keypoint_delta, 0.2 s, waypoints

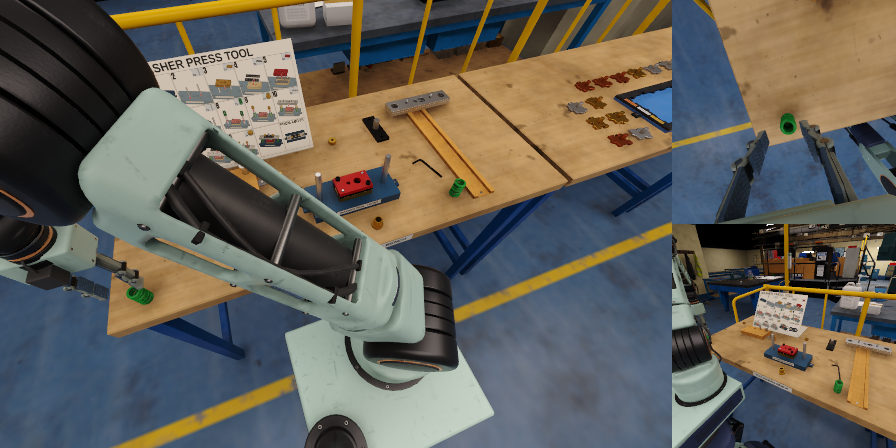R -445 534 188, -1 100 0, 94 1 34, 56. Base. Camera 625, 0 85 53, 100 0 0

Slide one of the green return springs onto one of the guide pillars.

R504506501
